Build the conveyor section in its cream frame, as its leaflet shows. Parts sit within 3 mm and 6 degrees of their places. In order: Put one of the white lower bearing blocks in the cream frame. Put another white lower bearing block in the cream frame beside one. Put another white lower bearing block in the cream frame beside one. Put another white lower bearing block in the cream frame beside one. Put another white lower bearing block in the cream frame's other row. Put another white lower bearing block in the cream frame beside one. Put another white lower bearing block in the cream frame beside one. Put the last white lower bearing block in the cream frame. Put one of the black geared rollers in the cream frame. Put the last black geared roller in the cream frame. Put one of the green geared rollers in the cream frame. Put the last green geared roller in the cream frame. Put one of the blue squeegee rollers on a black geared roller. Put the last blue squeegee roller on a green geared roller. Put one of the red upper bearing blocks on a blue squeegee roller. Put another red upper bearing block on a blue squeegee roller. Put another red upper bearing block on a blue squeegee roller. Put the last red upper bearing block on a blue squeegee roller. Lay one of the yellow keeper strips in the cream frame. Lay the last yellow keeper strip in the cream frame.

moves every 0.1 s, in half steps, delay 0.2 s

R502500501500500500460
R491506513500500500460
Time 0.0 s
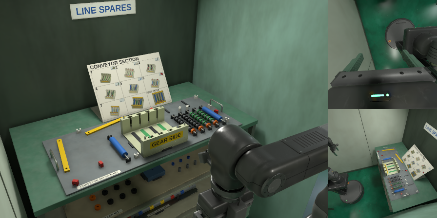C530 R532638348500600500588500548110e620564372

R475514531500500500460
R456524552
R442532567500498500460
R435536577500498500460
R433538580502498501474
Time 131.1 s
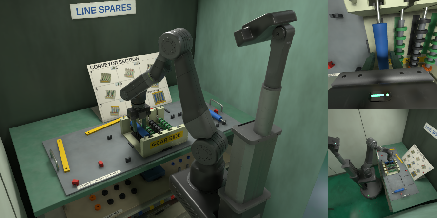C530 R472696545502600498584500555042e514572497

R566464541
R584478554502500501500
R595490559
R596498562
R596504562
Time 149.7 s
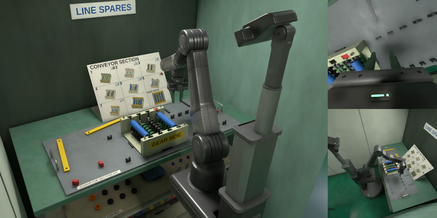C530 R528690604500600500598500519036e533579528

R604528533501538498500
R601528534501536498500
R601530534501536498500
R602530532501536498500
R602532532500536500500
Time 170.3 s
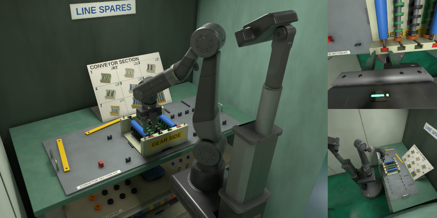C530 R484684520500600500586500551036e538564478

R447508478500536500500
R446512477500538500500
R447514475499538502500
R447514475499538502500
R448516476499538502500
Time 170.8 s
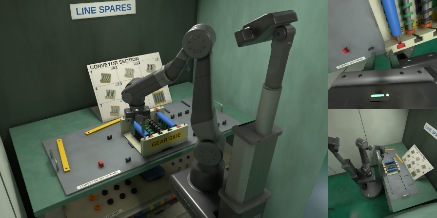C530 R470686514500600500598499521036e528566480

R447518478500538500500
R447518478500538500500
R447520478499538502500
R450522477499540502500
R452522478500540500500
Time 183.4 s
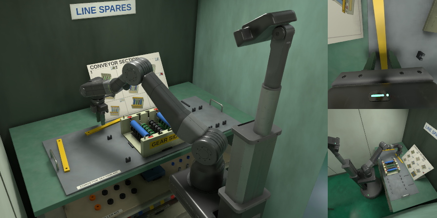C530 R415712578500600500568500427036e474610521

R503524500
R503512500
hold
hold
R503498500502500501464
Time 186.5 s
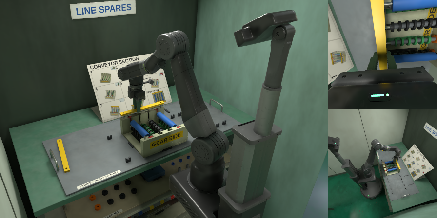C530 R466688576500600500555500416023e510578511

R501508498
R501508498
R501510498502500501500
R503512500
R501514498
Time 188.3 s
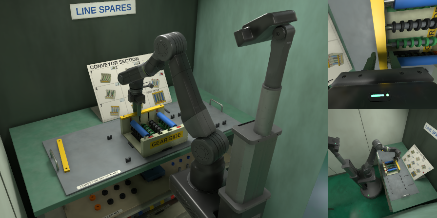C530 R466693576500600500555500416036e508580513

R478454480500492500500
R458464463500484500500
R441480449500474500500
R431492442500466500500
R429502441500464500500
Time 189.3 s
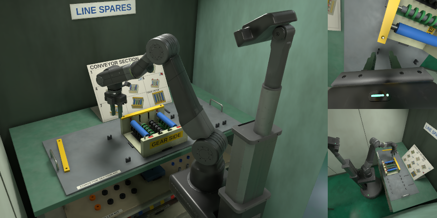C530 R438687553500600500586500450036e498580501

R434518441499464502500
R431520442499464502500
R431520442500462500500
R432522443500462500500
R432524443499464502500
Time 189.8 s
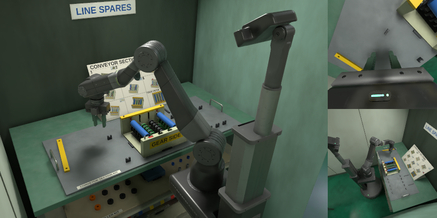C530 R419692538501600500598499482036e487586496

R432524443499464502500
R432524443500462503500
R432524443502462501500
R432526443500464500500
R434528444499464502500
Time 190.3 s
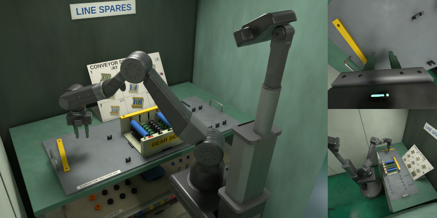C530 R400699522500600501599500517036e474595490

R438528449499466502500
R444526454500472500500
R459524464500484500500
R476518476499494502500
R491508489499498502500
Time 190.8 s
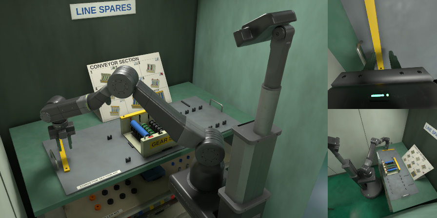C530 R384707509501600500590499543036e463607484

hold
R503498500
hold
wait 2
R503508500
R504522501502500501500
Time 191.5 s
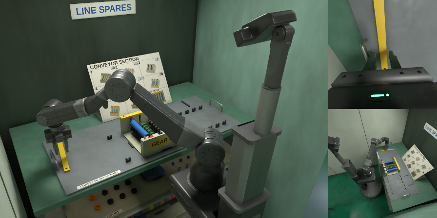C530 R382708508500600500590500543036e462609483

R504532501
R503534500
R503532500
R503524500
R503512500
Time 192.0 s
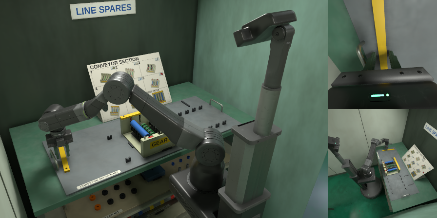C530 R382716508500600500590500543036e460612483

hold
hold
hold
R503498500500500500464
hold
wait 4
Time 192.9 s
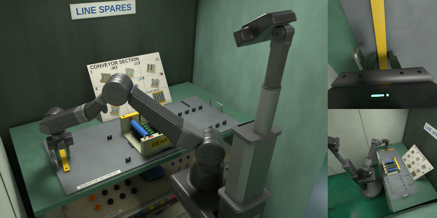C530 R383718509500600500590500543032e459613484

hold
hold
R503484500
R506460499500502500500
R520434502500508500500
R544420507500516500500
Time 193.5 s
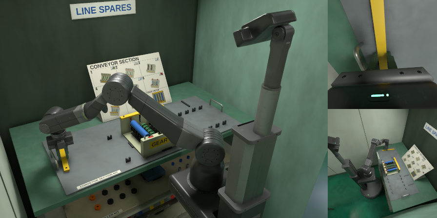C530 R383715508500600500590500543023e460611483

R565422511500526500500
R581434513500532500500
R590446514500536500500
R596454516500536500500
R599460516500536500500
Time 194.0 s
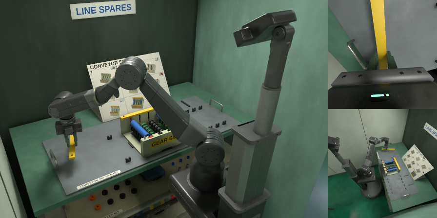C530 R400697511500600500598500520023e476592484

R601466517500538500500
R601470517500538500500
R602472515500536497500
R603474516500536497500
R602478518501536498500
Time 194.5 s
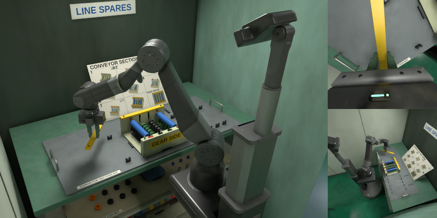C530 R426689516499600500599501486023e497578485

R604482519500536500500
R603484516500536500500
R603486516500536500500
R604488519501536498500
R605490517501536498500
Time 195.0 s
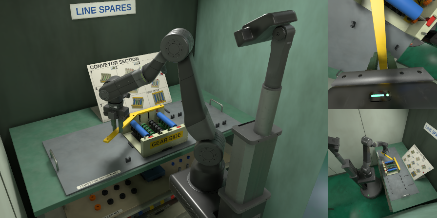C530 R453684521499600500588501453023e517569484

R605492517500536500500
R605496517500536500500
R604500519501536498500
R598506517501534498500
R592512515501530498500
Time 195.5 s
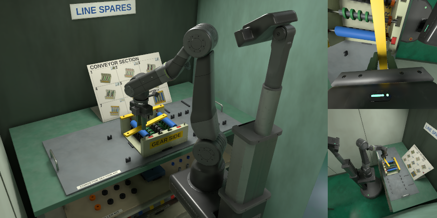C530 R484683526499600500565501424023e536564480

R572516512500522497500
R546520508
R521516505500502500500
R508508503
hold
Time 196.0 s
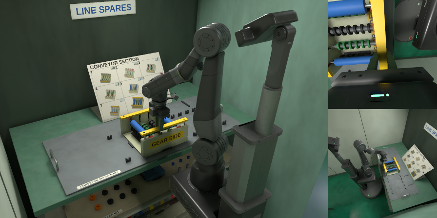C530 R497687528500600500555500416023e541564479

hold
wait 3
R499500502
hold
hold
hold
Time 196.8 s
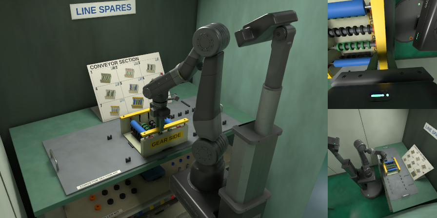C530 R497688529500600500555500416023e541564479

R501502498501500498500
R501506498
R500510500
R500510500
R500512500
R502514501
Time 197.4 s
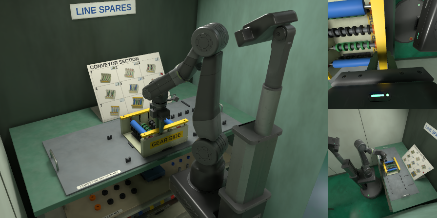C530 R497689528500600500555500416023e539564480

R500514500
R500512500
R500508500
R500504500
hold
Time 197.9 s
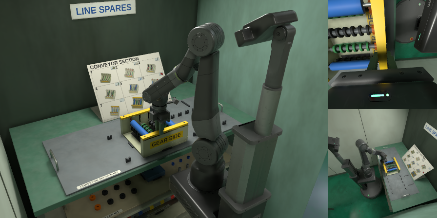C530 R497693528500600500555500416023e536564482

hold
R500500500500500500513
hold
hold
hold
hold
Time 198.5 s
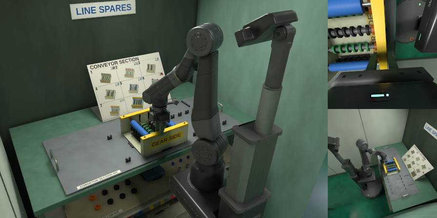C530 R497693528500600500555500416036e536564482

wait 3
R503476500
R503450500
R507424490
R513412482
R518414474
R519426472
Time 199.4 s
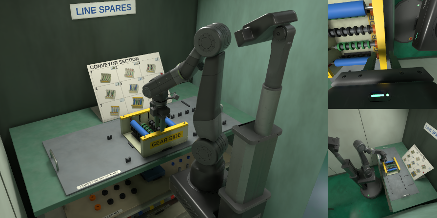C530 R499679527500600500555500416036e549563474

R512446479
R505464489
R501484498
hold
R500500500
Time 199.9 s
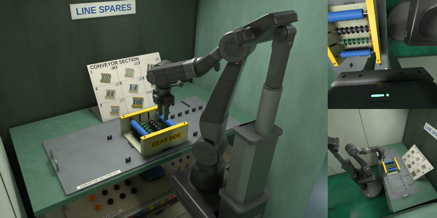C530 R502666522500600500555500416036e561564466

hold
hold
hold
hold
hold
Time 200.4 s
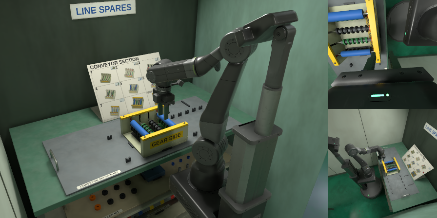C530 R502666522500600500555500416036e561564466

hold
hold
hold
hold
hold
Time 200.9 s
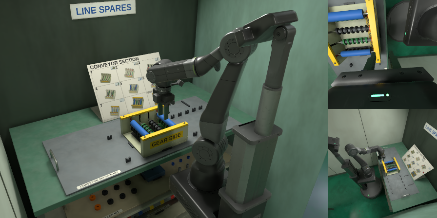C530 R502666522500600500555500416036e561564466

done
